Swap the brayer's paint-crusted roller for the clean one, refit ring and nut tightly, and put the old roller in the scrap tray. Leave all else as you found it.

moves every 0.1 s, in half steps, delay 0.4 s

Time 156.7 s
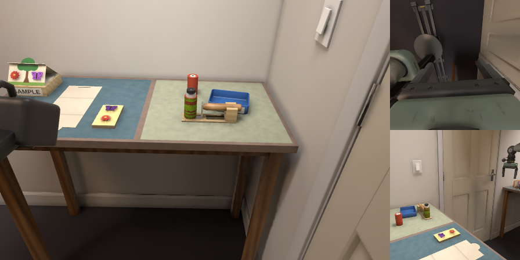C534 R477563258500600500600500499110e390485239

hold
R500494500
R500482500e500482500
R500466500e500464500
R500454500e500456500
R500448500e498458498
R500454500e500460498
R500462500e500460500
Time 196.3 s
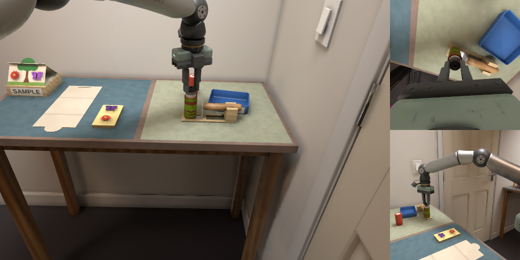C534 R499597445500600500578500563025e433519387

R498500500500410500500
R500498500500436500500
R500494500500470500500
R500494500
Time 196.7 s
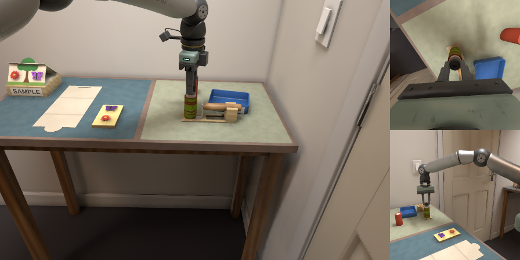C534 R499597445500600500508500600025e435519385

R500496500
hold
hold
R500488500
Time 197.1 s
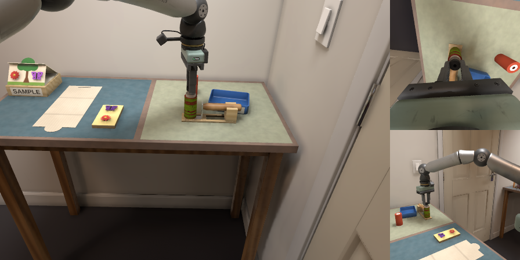C534 R499596445500600500478500598025e436519384

R502476498500506500500
R509474482500526500500
R520480462500550500500
R524494451500560500500
R524512451500560500500
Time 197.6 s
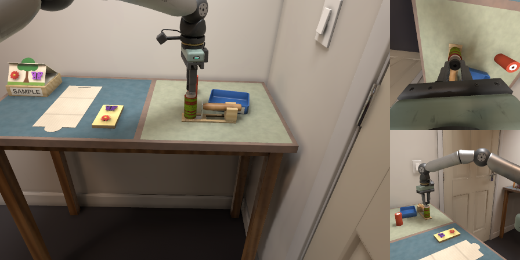C534 R499595445500600500479500598025e436518384

R523526455500560500500
R521536460500562500500
R518544466500560500500
R513550471500560500500
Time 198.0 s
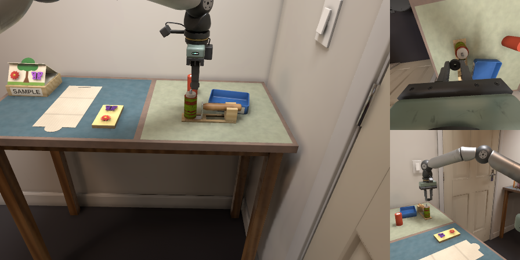C534 R503591438500600500511500599025e435514380

R510554478500562500500
R508554486500560500500
R505558491498560500500
R503558493498556500500
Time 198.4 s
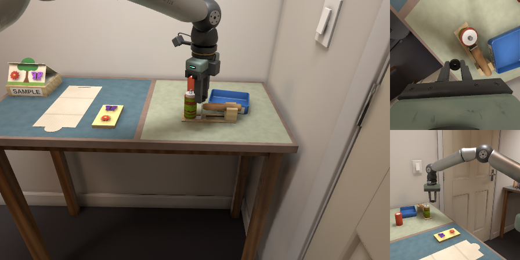C534 R507599429500600500555500584025e437514379

R502544498500534498500
R500530500502512498500
R498514500
hold
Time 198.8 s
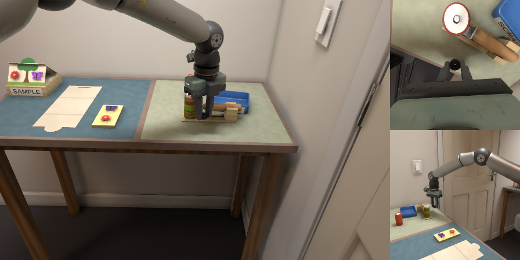C534 R509611426500600500587500549025e438519381

R500500500
hold
R500502500
R500508500
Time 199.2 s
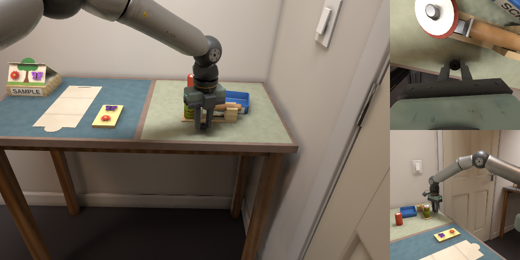C534 R509618425501600500594499535025e439522383

R500514500
R500514500
R500508500500500502500
R500504500
hold
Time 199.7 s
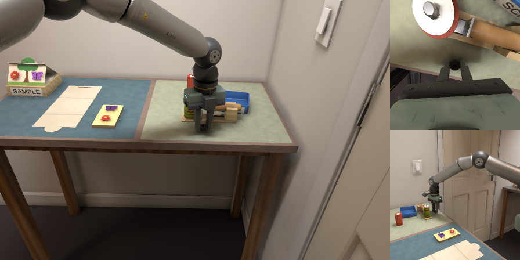C534 R509620425501600500594499535025e439522383

hold
R500500500500500500531
hold
hold
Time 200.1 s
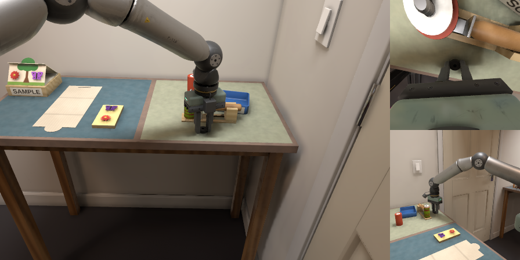C534 R509621425500600500594500535025e440524383

hold
hold
hold
R500492500
R500482500
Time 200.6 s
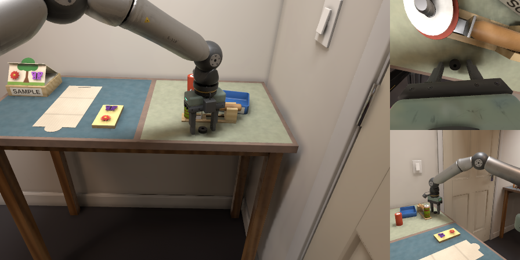C534 R509621425500600500594500535056e440524383

R500474500
R500466500500504500500
R498450502506526501500
R497434507513550502500
R494428511515560504500e476454492
R491430520516560501500e469454495
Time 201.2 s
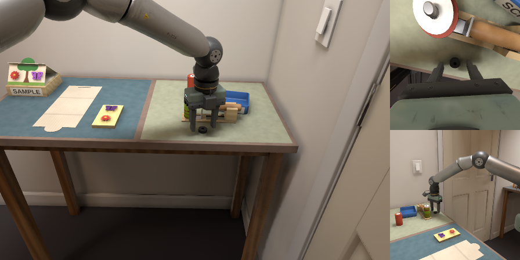C534 R509618425500600500594500535056e439522382

R487436531516560499500e463456498
R483440540516560497500
R478452550515560495500
R475468557515560493500
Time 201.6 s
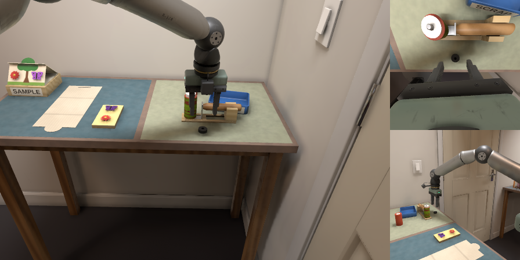C534 R509605427500600508600500504056e435513380

R474492559515560491500
R475514555512556490500
R486536535507534495500
R496554511
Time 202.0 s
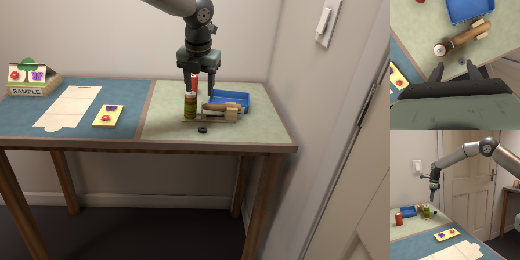C534 R504591437510598520589500454056e423503383

R502560498
R500558500
R500546500
R500532500
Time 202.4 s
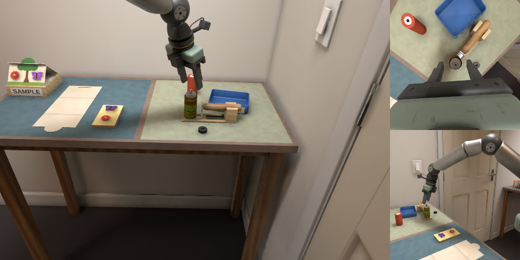C534 R500595446522595521569500428056e417505389

R500514500
hold
hold
hold
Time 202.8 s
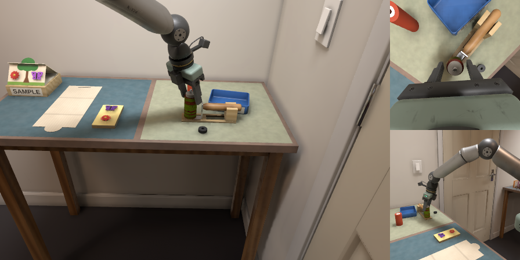C534 R500606446522595521569500428056e419509391

R500500498500500498460
R500500498500500498460
R500500500500500500460
R500500500500500500490
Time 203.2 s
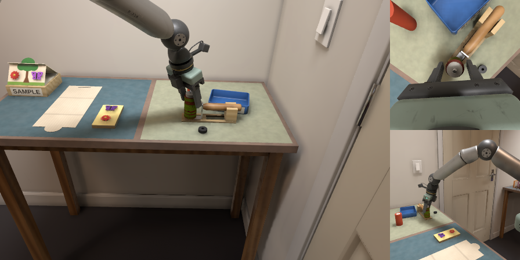C534 R500608446522595521569500428056e420510391

R500500500500500500490
R500500500500500500490
hold
hold
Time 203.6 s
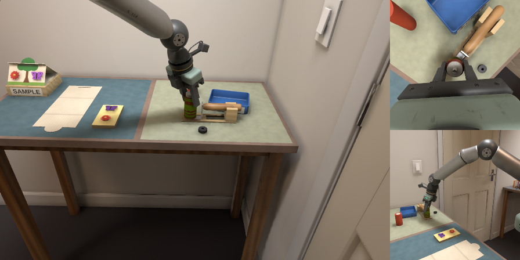C534 R500608446523595521569500428039e420509391

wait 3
R500484500
R500466500
R500446500
R500436500
R498430500
R500430500
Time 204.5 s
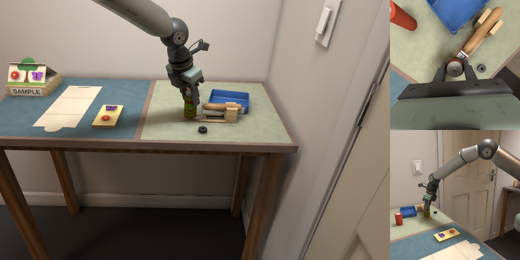C534 R500606446523595521569500428039e419509391

R500432500
R497436505e485484496
R481454530500498500500
R463482553500494500500
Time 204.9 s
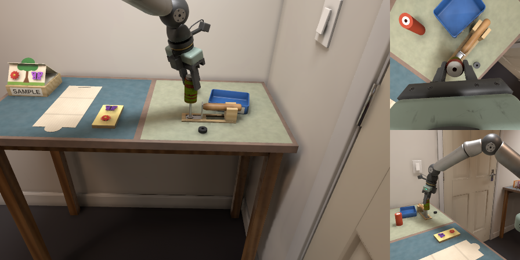C534 R500592446523595521569500428039e416503388

R456516562500492500500
R461542556500492500500
R469564546500492500500
R477576532500492500500
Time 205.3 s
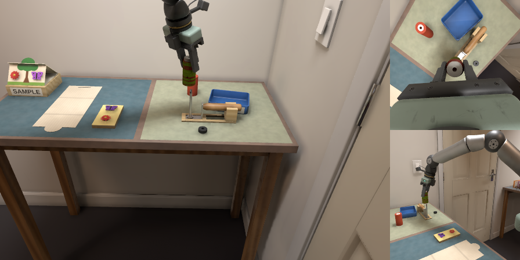C534 R497580450522595522570500429039e413500387

R485584521500492500500
R492582512500494500500
R496560503500496500500
R498534500
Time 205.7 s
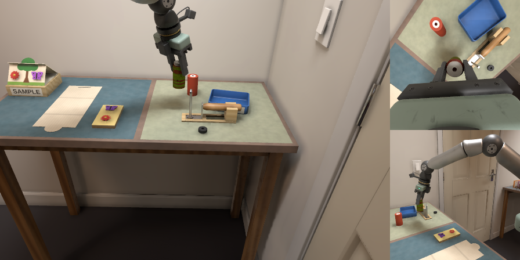C534 R489591462521595523574500433039e411505393

R500514498
hold
hold
R500498500
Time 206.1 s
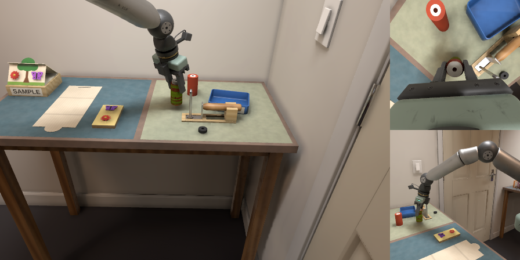C534 R488606464520595523577500436039e413512397

R500500500
R500506500
R500514500502500500500
R500514500
R500510500
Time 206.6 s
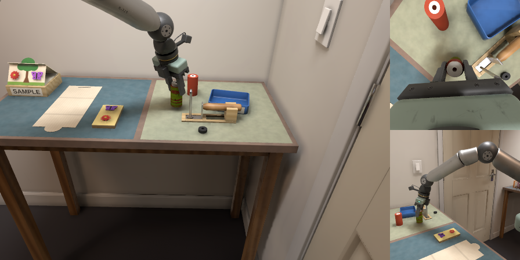C534 R488607464520595523577500436039e414513397

hold
hold
R500500500500500500517
hold
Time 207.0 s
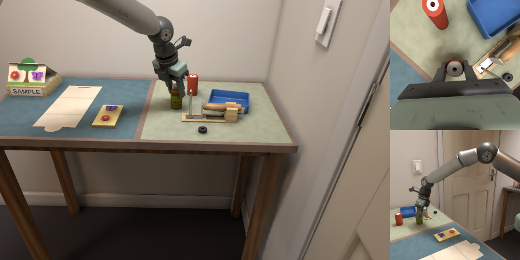C534 R488610464520595524577500436039e414513398

hold
hold
hold
hold
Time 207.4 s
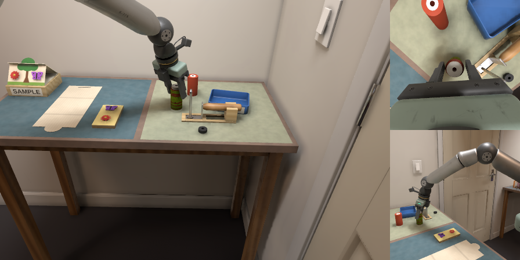C534 R488610464520595524577500436056e414514398

R500484500
R500464500
R500446500
R503438506502500500500
R516432532507498495500
R529438562512498490500
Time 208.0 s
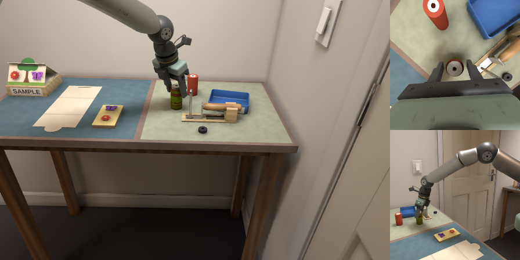C534 R488606464520595524577500436056e414512397

R541462584514498487500
R547488595514498487500
R547516595516496489500
R539534585516496489500
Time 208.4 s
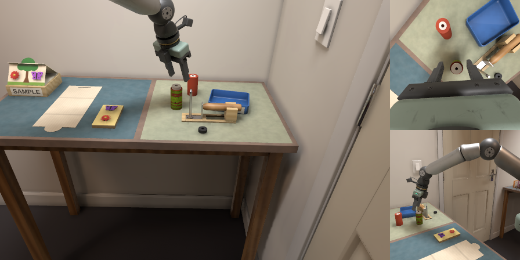C534 R491592471523593529578500437056e413511396

R525534548511498492500
R507526517
R500512502
R500508500
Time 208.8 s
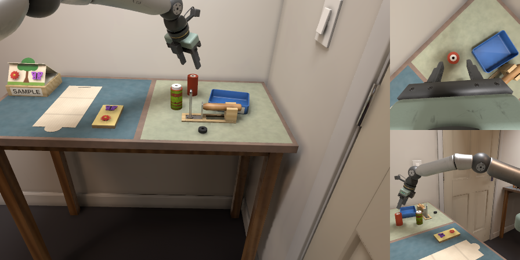C534 R500593489530588538579500439056e420525401

hold
hold
R500520500
R500538500
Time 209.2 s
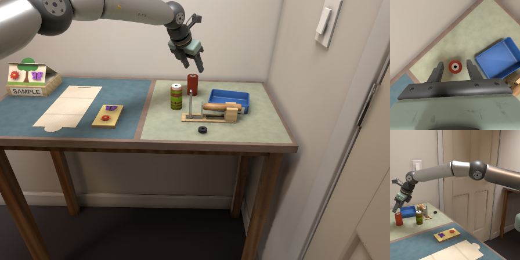C534 R502597493531586541579500439056e423534402

R500548500
R500544500
R500534498
R500524498
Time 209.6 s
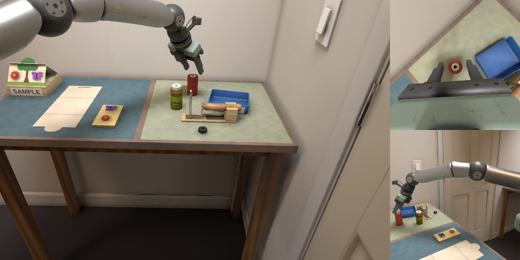C534 R502600493531586541579500439056e423535403

R500510500
hold
R500500500
hold
